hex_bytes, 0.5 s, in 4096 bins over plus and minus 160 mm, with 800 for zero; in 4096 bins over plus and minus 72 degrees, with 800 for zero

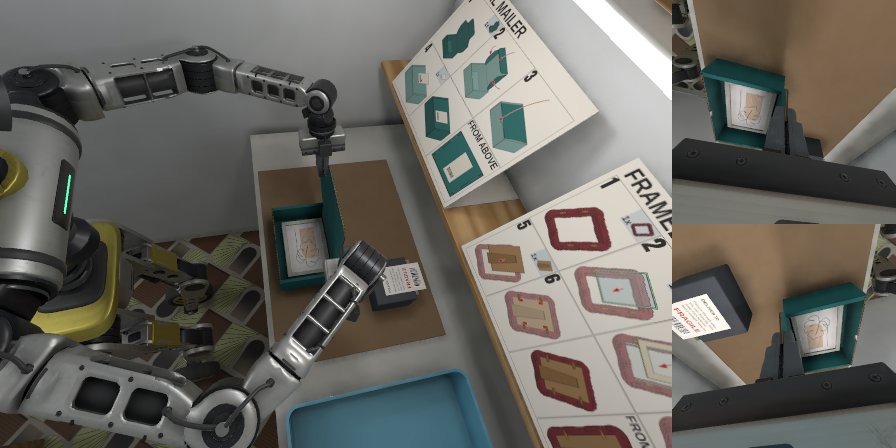R 87 679 239, -3 97 25, -99 1 -17, 2. L 29 679 530, 7 97 -24, 97 -2 23, 2. Base. Camera 865, 9 88 47, 100 -10 0

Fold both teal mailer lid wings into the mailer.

7B891581F8CD7FEB04FF87C26FD81D73D7FE512FFF800800800
